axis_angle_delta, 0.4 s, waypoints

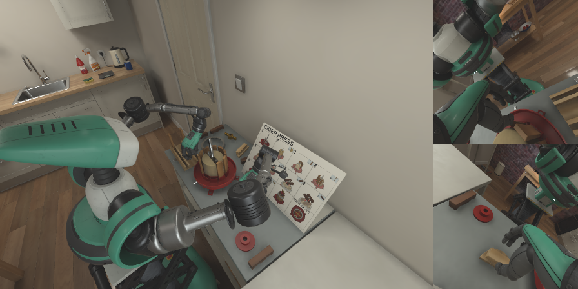R 465 -253 74, 0 0 -100, -98 19 0, 44, tips 15 18 124, 24 76 125, 6 76 125, -10 40 66, -21 38 59. L 412 71 183, 1 -1 -100, 100 -8 2, 23, tips 15 -28 124, 24 -66 125, 6 -66 125, -10 -40 64, -22 -40 55. Base. Camera 59 -579 831, 48 60 -64, 72 -69 -11

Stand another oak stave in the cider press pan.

right position: 0.0 0.0 0.0; thumb: 0.0 0.0 0.0; index: 0.0 0.0 0.0; middle: 0.0 0.0 0.0; ring: 0.0 0.0 -0.1; little: 0.0 0.0 0.0
left position: 1.8 6.3 -1.6; rotation: 0.00 0.01 1.00 34.1; gripper: 2.3; thumb: 0.0 0.0 0.0; index: 0.0 0.0 0.0; middle: 0.0 0.0 0.0; ring: 0.0 0.0 0.2; little: 0.0 0.0 0.3
base: 0.0 0.0 0.0
